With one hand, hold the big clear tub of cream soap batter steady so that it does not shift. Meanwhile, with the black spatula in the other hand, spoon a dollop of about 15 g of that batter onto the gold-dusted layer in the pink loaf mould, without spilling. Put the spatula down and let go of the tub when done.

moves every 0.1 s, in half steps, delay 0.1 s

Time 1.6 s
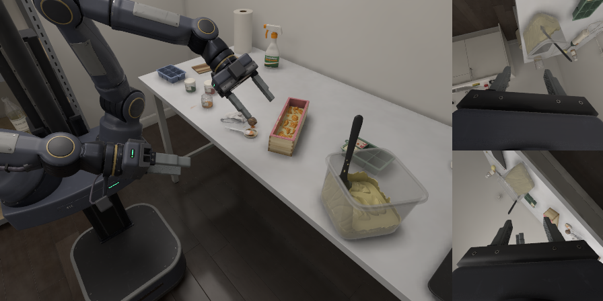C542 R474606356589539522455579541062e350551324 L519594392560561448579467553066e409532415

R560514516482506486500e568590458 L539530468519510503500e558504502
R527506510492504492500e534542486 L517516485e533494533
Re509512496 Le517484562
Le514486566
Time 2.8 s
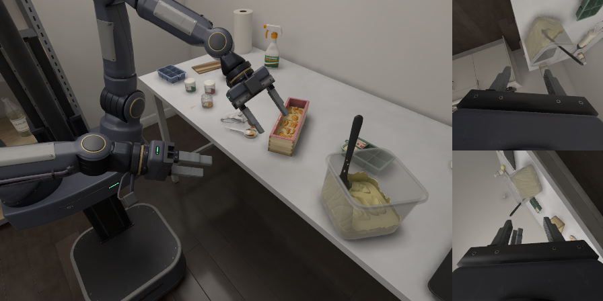C542 R484609358593534515463586534062e363569314 L526600386556567452582464544066e426529442

Le517506535
Le516506533
Le516506531
Le516508531
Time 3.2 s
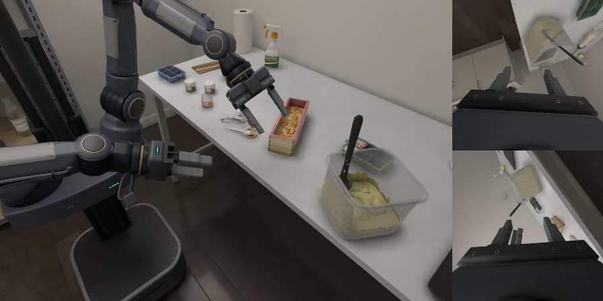C542 R484609358593534515463586534062e363569313 L526600386556567452582464544066e429531450

Le515508529
Le514508525
L497496503e511506520
Le508506515
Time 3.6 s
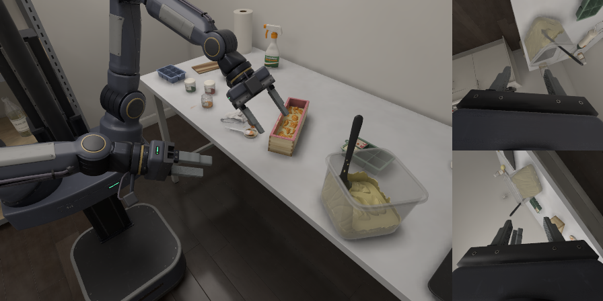C542 R484609358593534515463586534062e363569313 L526600386556567452582464544066e432532456

hold
hold
hold
hold
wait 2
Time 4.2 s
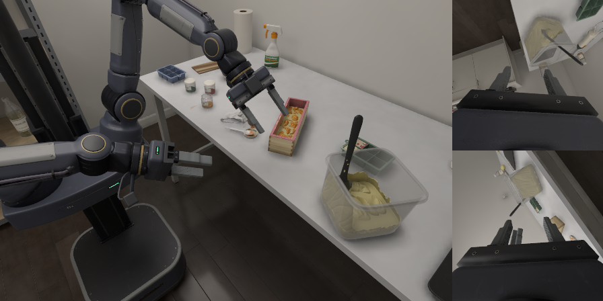C542 R484609358593534515463586534062e363569313 L526600386556567452582464544066e433533458

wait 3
R500500502498500499493 L500500498502500501492e512506507
R534510512488502493500 L526512481513506503500e562522507
R573524527476506485486 L562526458524512506485e616542494
R594530539469508481500 L595540442537518509500
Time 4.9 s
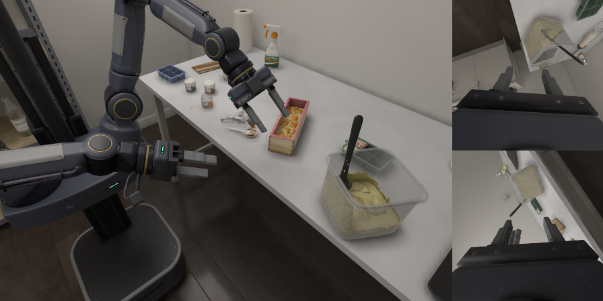C542 R489610360594532512466589529062e366572313 L528599385555569453583464542052e436534459

R596528540468508479478 L611546431544520510492
R594526539468508479500 L602536440539518507500
R582520539469508481500 L586522456532514504497
R548510529478506487500 L567536469524512504500
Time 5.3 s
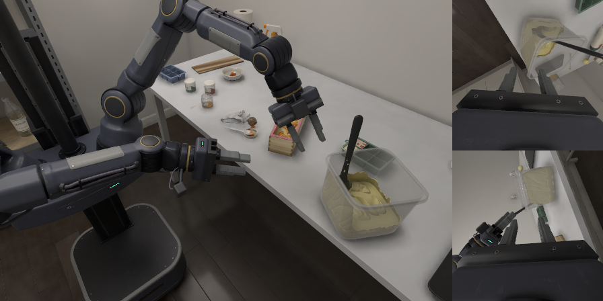C542 R510617368598520500480598509040e388588321 L550608373544584467590461520040e466548449

R517504512 L552556477515508502500
L530544488508504500500
R496496499
L498494500
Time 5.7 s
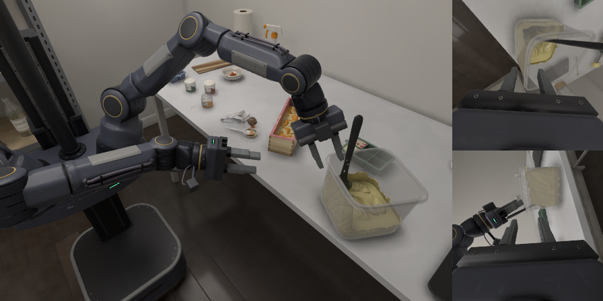C542 R515618370599516497484599502040e395592327 L560618368540588475591461512040e478561437

hold
hold
hold
L496496501
R496496499 L494494501
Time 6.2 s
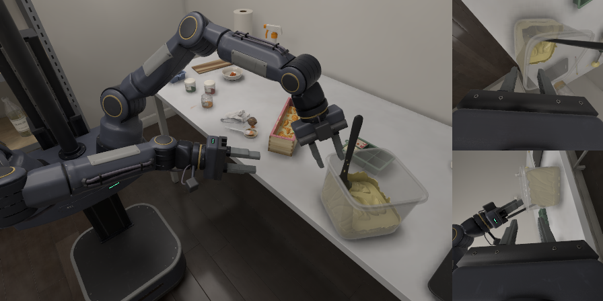C542 R515618370599516497484599502040e395592327 L560617368541588474591461512040e478561437

hold
hold
hold
L504514499
L510530500e518524498
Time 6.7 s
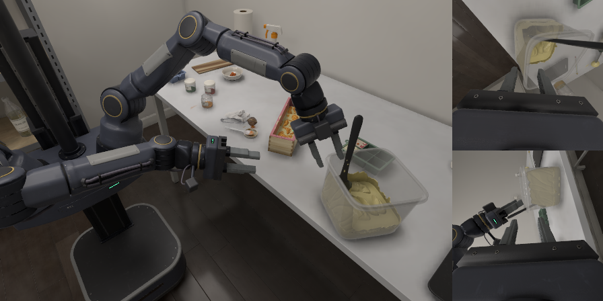C542 R515618370599516497484599502040e395592327 L560617369541588474591461512040e478560437

L513536501
L511530501
R496496501 L508526500
L508522500
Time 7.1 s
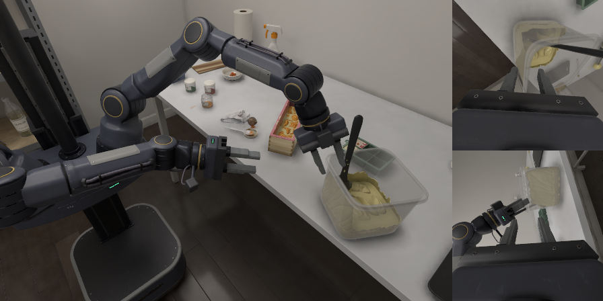C542 R515618370599516497484599502040e395592327 L562624368541588474591461512040e481564437

L504512501
L498504500
hold
L496496501500500500494
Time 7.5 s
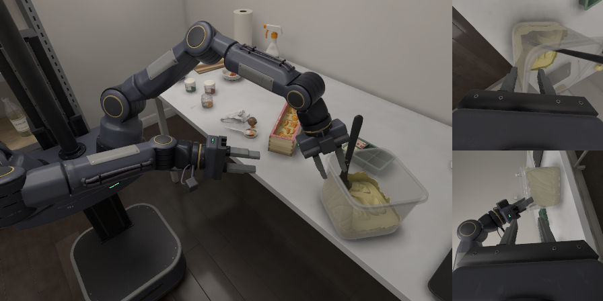C542 R515618370599516497484599502040e395591327 L564627368541588474591461512040e482566436

hold
hold
hold
L498498500500500500494
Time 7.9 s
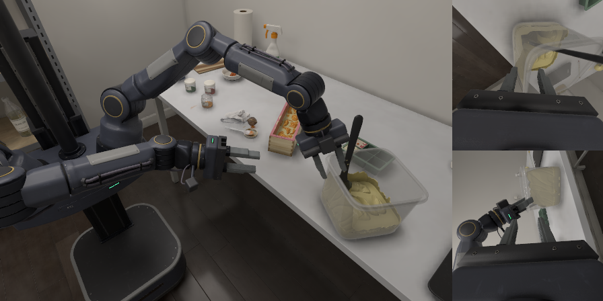C542 R515618370599516497484599502040e395591327 L564627368541588474591461512037e482566436

L498498500500500500494
L496498501500500500494
L496496501500500498494
L496496501500500498494
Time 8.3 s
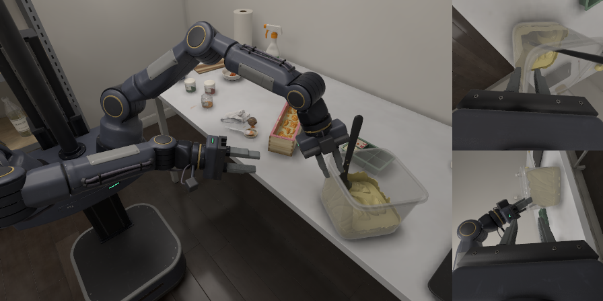C542 R515618370599516497484599502040e395591327 L564627368540588474591461512025e482566436

L498498500500500500494
L498498499500500500494
L496498499500500500494
hold
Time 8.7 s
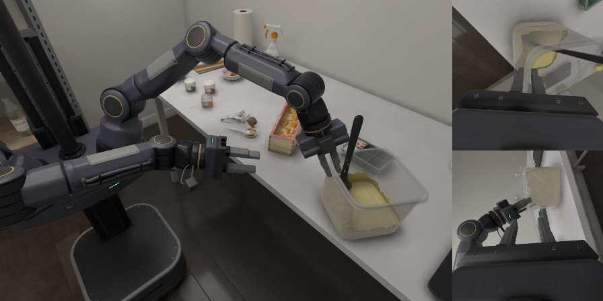C542 R515618370599516497484599502040e395591327 L564627369541588474591461512014e482566436

hold
L496496499500500500495
hold
hold
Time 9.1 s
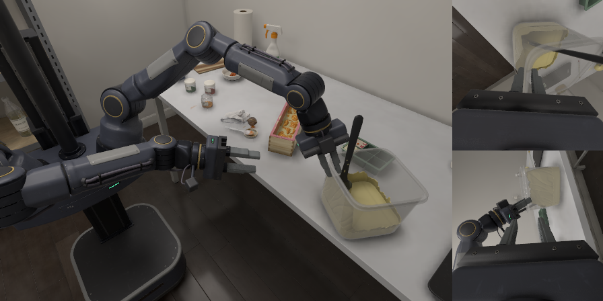C542 R515618370599516497484599502040e395591327 L564627368541588474591461512014e482566436

L498496500
hold
hold
hold
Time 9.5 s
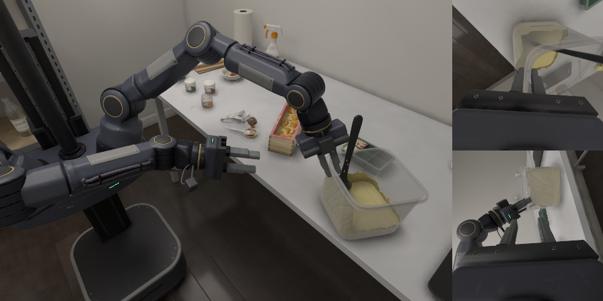C542 R514618370599516497484599502040e395591326 L564627368540588474592461511014e482566436

hold
L499496502
hold
hold
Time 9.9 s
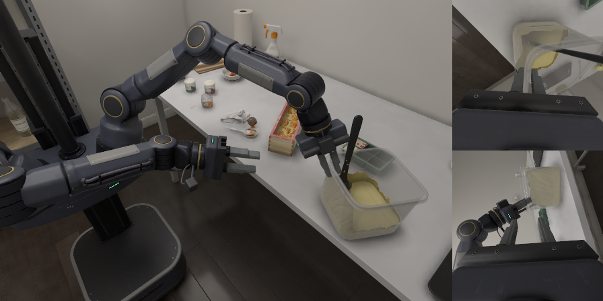C542 R515618370599516497484599502040e395591327 L564627368540588474592461511014e482566436

L495496497500490498500
L492496492500482498500
L486496487500476498500
L484496483500472498500
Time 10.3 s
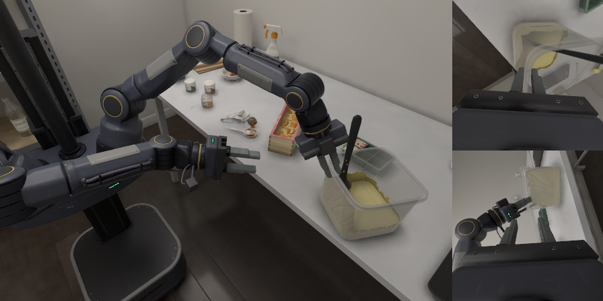C542 R515618370599516497484599502040e395591327 L563627368542588477591461517014e481565434

L483496482500470498500
L483496480500470498500
L485494479500470500500
L485496479498472500500
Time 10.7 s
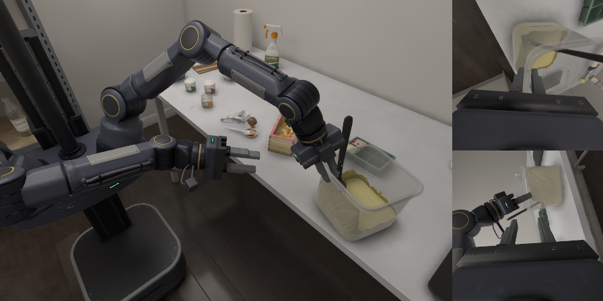C542 R515618370599516497484599503040e395591327 L561627364546588486585461535014e479563428

L485496481500476500500
L485498483500478498500e479494448
L488498484500480500500e464486431
L488498484500482500500e461488427
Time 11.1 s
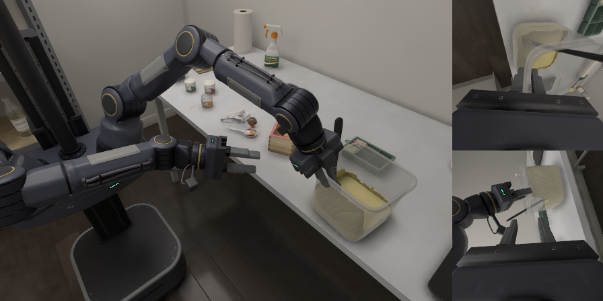C542 R515618370599516497484599502040e395591327 L559627361548588494577461550014e476563419

L491496488500488498500e472494445
L494494491
hold
hold
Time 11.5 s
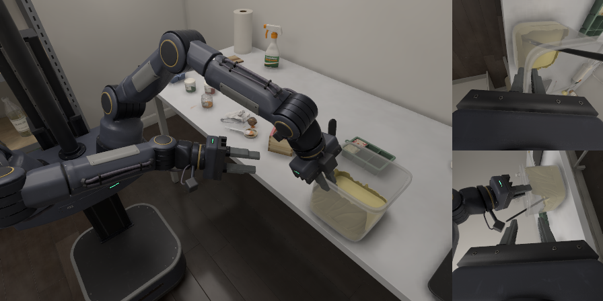C542 R515618370599516497484599503040e395592327 L558627358548588498573461557014e470561409

hold
hold
hold
hold
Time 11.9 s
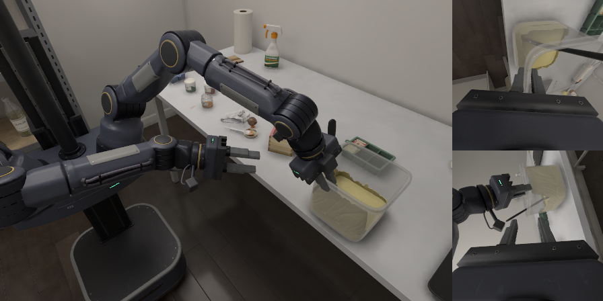C542 R515618370599516497484599502040e395591327 L558627358548588498573461557014e470561409

hold
hold
L492496502500502500500
L490496500500504500526
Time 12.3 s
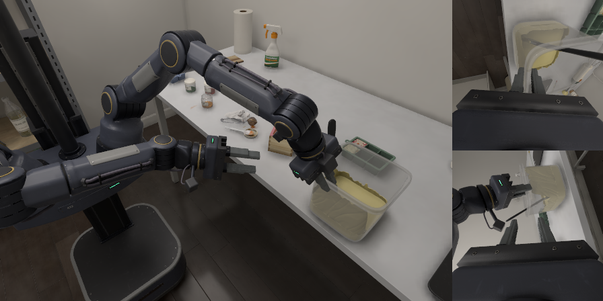C542 R515618370599516497484599502040e395591327 L558627358548588498573461557013e470561409

L492496500501504498500
L494496501501502498500
hold
hold
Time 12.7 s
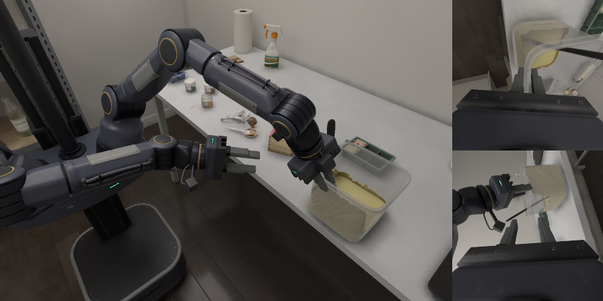C542 R515618370599516497484599502040e395591327 L557627358548588497574461555014e470560410

hold
L498498500
hold
L496494499
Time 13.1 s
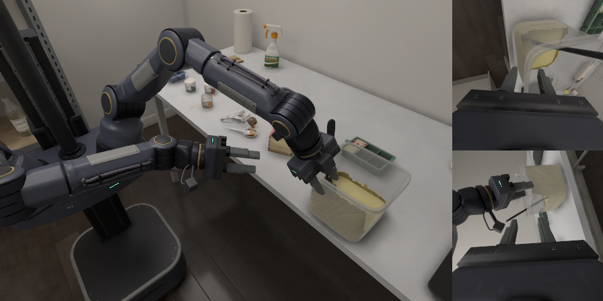C542 R515618370599516497484599502040e395591327 L557627358548587497574461555039e470560410

L487476497
L480456495
L478448495500502500503
L481452497504506499500
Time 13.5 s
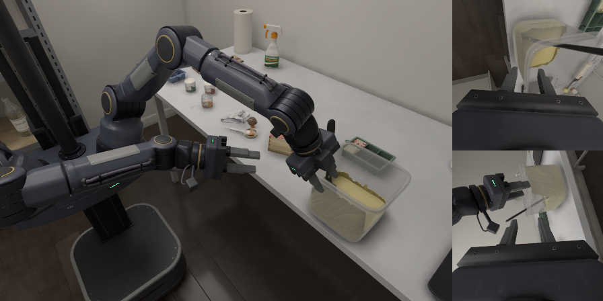C542 R515618370599516497484599502040e395591327 L555623358548587497574461555039e468558410

L487462505510514498500
L493470514514524497505
L495478522516530496500
L498480525517532494500
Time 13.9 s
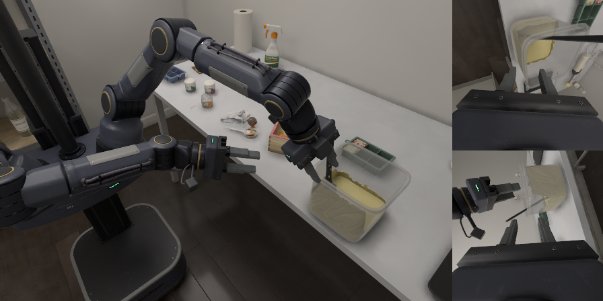C542 R515618370599516497484599502040e395591327 L553615358549587497578457544044e466555412

L500482525519534493500
L500482525517534496503
L500482527519534495500
L500482525519532495500
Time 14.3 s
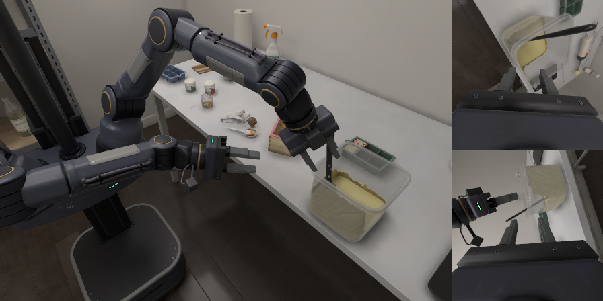C542 R515618370599516497484599503040e395592327 L553611363552585496584449518047e464551418

L499480523517534496500
R500498500 L498482525517534496503
R515502502 L498482527519534493500
R530504503 L499482523519532493500
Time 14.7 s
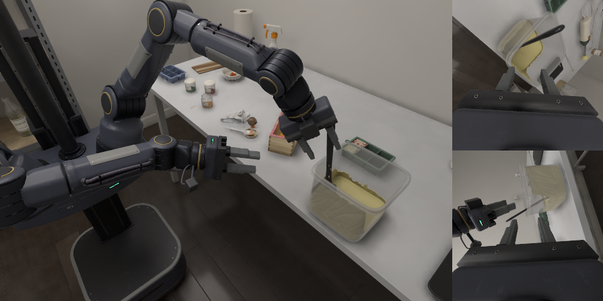C542 R515618370599516497484599503040e395592327 L554607369554584494583446489050e463548423

R536506503 L499482523517532496500
R538506505 L498482525519534495503
R536506505 L500482525519534493500
R536506503 L500480525519534493500
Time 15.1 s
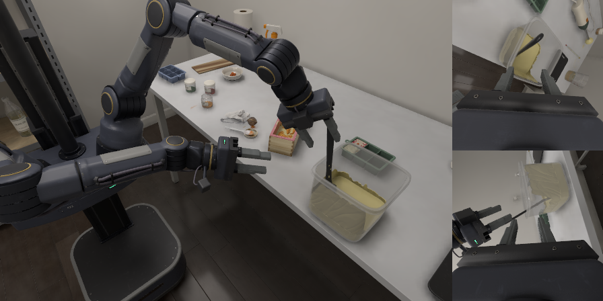C542 R523619371599516497484599503040e399594332 L554604374556583492575446462053e462546429

R536506503 L499482523517534496500
R538506503 L498482525517534496503
R538504505 L498482523517532496500
R538504503 L498480525519534495500
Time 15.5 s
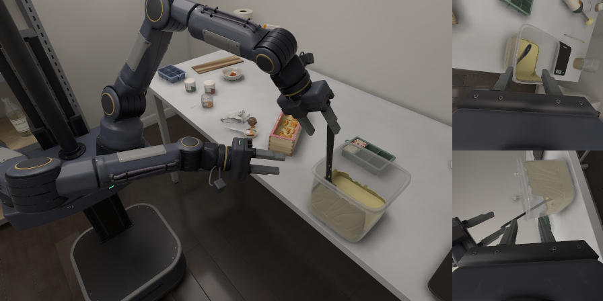C542 R531621372599516497484599503040e404597338 L555601379557582489560450438056e460544434

R536504503500498498500 L498482523519534495500
R534506504 L498482523519534493503
R521502503500500500500 L499482523519534493500
L499484523517532496500
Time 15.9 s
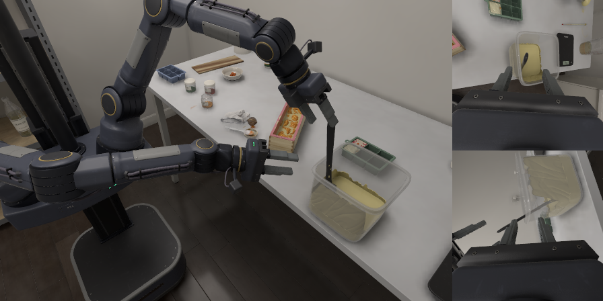C542 R540623372599515498485599502040e409600347 L555597384557581486540458418059e459543439

L498488515510518498500
R496498499
hold
L498500500500500500500
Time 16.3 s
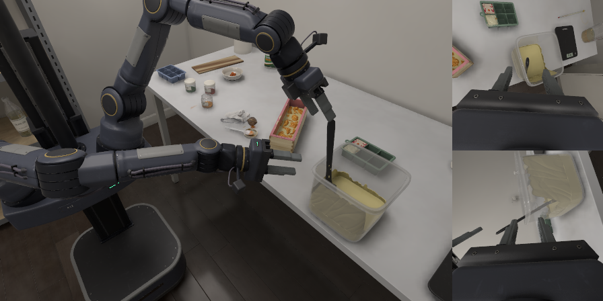C542 R541623372599516498484599502040e410600348 L555595387557581484526464410059e458542442

L496498501
hold
hold
L496498499
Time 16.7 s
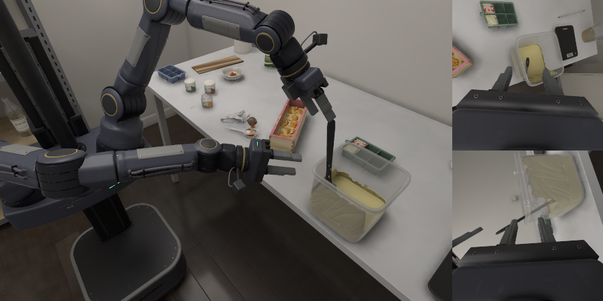C542 R541623372599516498484599502040e410600348 L555595387557581484526464410059e458542442

R494498501
L496498499
hold
L496498501
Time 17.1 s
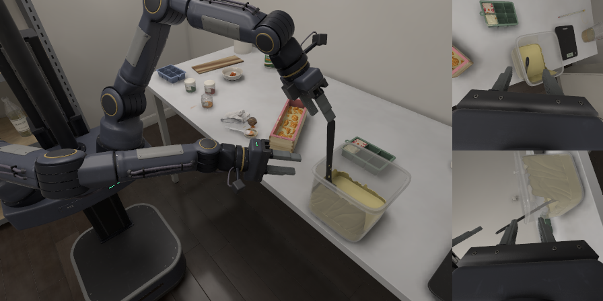C542 R541623373599516498484599502040e410600348 L555596387557581484526464410059e458542442

hold
R506500499 L502508500500500500497
R523504494500502502500 L514526497e523516494
R528504497 L517530496
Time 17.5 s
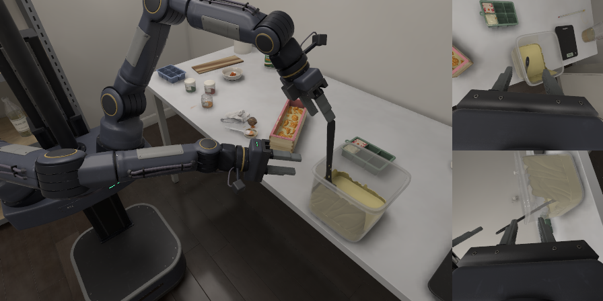C542 R541623372599516498484599502040e410600349 L555596387557581484526464410059e458542442

Re510488539 L510516498
Re502472526 L498500499500500498500
Re502470524 L494496500500500498497
Re502476526
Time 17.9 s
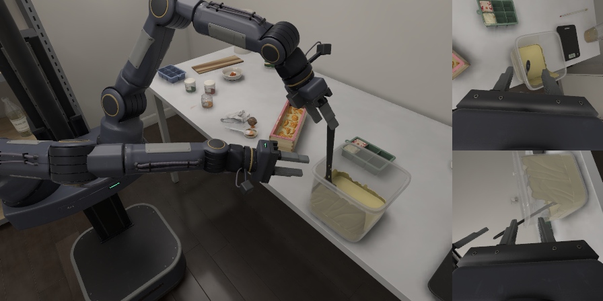C542 R545624372599516497484599503040e412598357 L558601386557581484526464410056e461544441

Re502480526 L498498500500500500497
Re502484526
R496498499e502486526 L496496501500500500497
Re502488526
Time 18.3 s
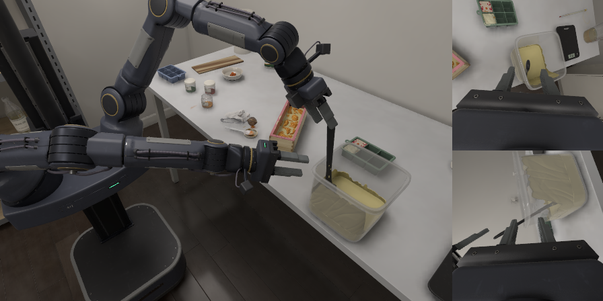C542 R545624372599517497484599503040e412593362 L558601386557581484526464410051e461544441

Re502490526
Re502492526 L498498499
Re502494526
Re502496524
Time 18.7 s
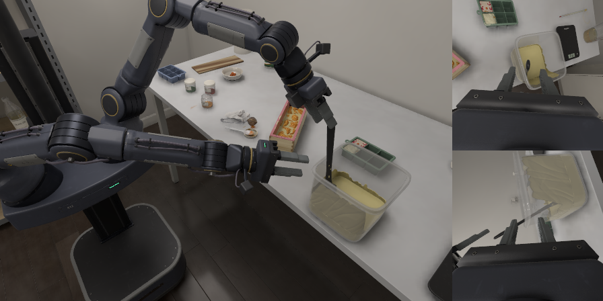C542 R545624372599517497484599503040e412591367 L558600386557581484526464410048e461544441

Re502498524
Re502498524
hold
Re501502522
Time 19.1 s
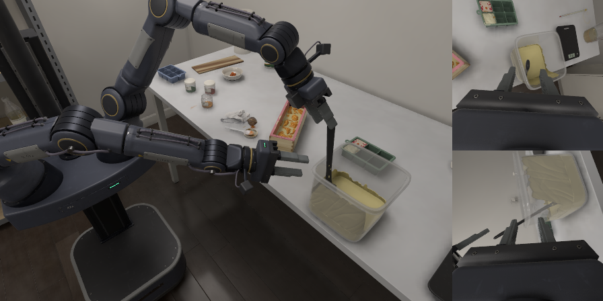C542 R545624372599517497484599503040e413589371 L558601386557581484526464410048e461544441

R501500498 L502506500500500500497
R514500499 L512518497
R526502496500500502500 L519530495
R528504495 L519532495
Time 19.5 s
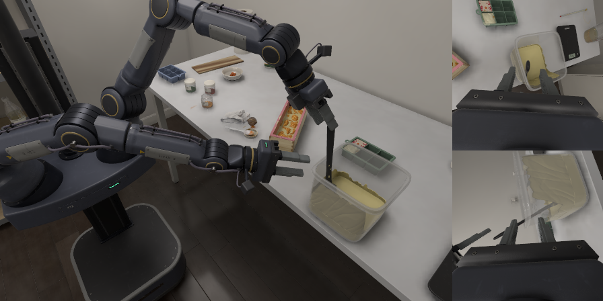C542 R547624372599517497483599503040e413592374 L559602386557581484526464410048e462546440

R518502498 L517528496
L517526496500500498497
L513520495
L505510497500500500500
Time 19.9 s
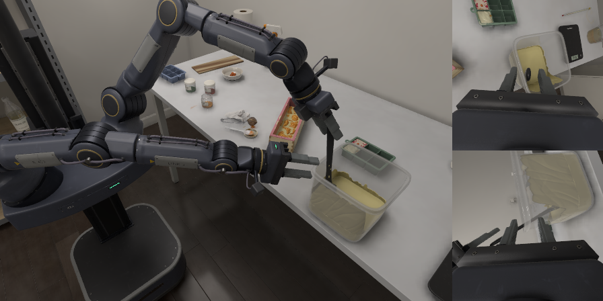C542 R552625371598518497482598503040e416604375 L564609384557581484526464410042e466549438

hold
hold
R496496501500500498497
hold
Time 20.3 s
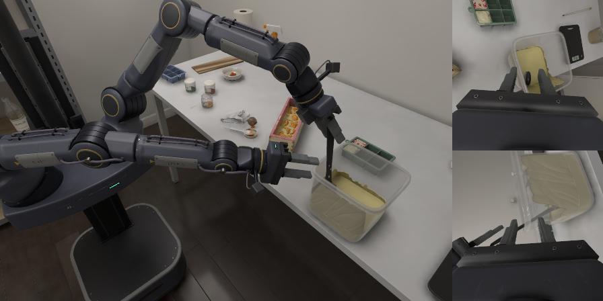C542 R552625371598518497483598503040e416604375 L565611384557581484526464410042e468550437

hold
R494498500
R494498500500500500497
hold
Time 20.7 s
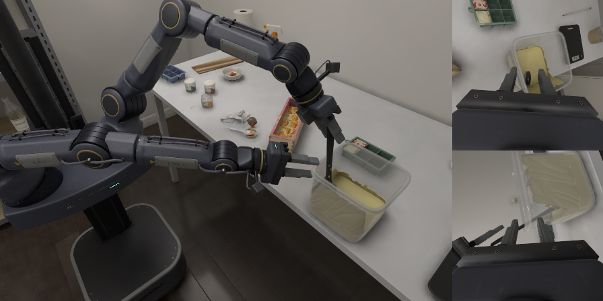C542 R552625371599517497483599502037e416604375 L565611384557581484526464410042e468550437

R496498501500500500497
hold
R494498500500500500497
R494498500
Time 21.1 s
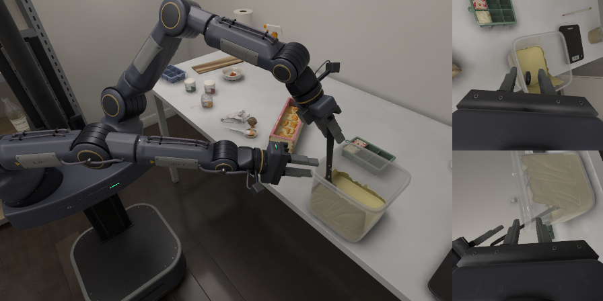C542 R552625371598517497483599502031e416605375 L565611384557581484526464410042e468550437

R494496501500500500497
hold
R496496501500500500497
R496498499
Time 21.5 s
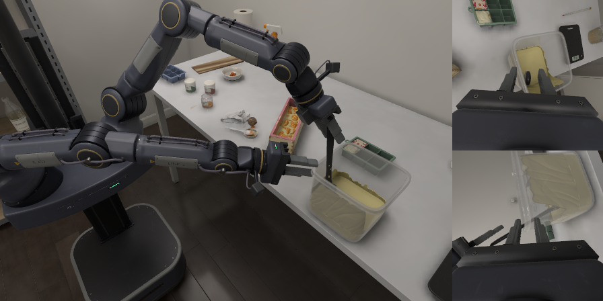C542 R552625371598517497483598503025e416604375 L565611384557581484526464410042e468550437

R494498500500500500497
R494498500
R494498501500500500497
hold
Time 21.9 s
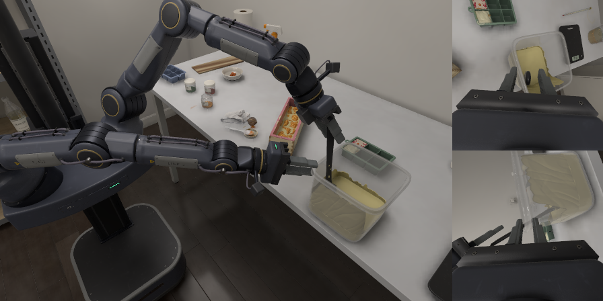C542 R552625371598518497483598503019e416604375 L565611384557581484526464410042e468550437

R494496501500500500497
R496496499
R496498499500500500497
hold
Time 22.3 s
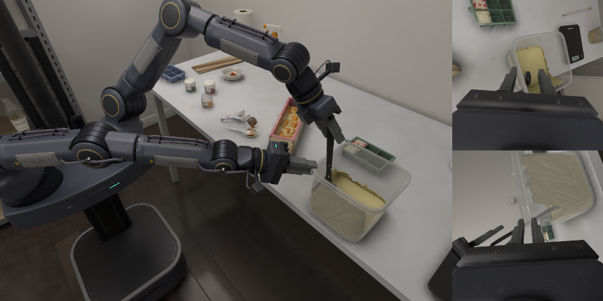C542 R552625371598518497482598503014e416604375 L565611384557581484526464410042e468550437

hold
hold
hold
hold
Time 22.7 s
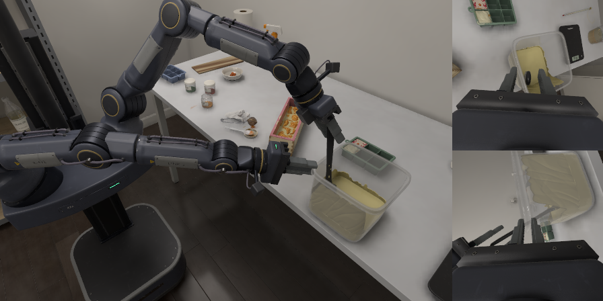C542 R552625371598518497482598502013e416604375 L565611384557581484526464410042e468550437

hold
hold
L498498500
hold
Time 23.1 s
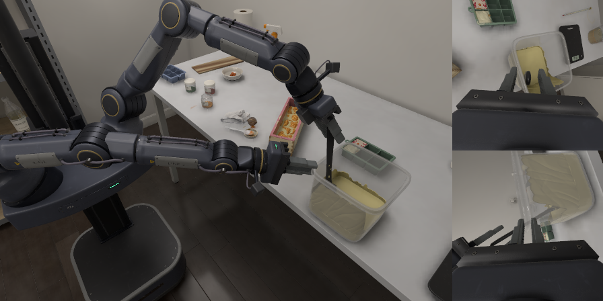C542 R552625371598518497482598502013e416604375 L565611384557581484526464410042e468550437

hold
hold
L498498500500500500460
L498498500500500500460
